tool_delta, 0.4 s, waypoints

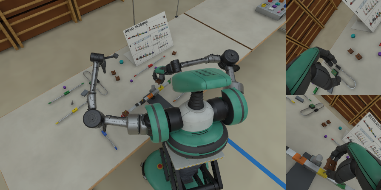R 90 979 827, 1 100 -1, -69 1 72, 27, tips 15 26 124, 24 68 125, 6 68 125, -10 42 56, -22 41 51. L -268 919 883, 0 100 0, 24 0 -97, 37, tips 15 -21 124, 24 -73 125, 6 -73 125, -10 -40 66, -21 -39 59. Base. Camera 1157, -1 81 59, 100 2 0

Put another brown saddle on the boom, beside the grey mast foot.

R502500500500500500485t502517496i498490497m500491497r500500500l500500500 L498501500500500501499t499500500i500500500r500499499l500500500 B500493481
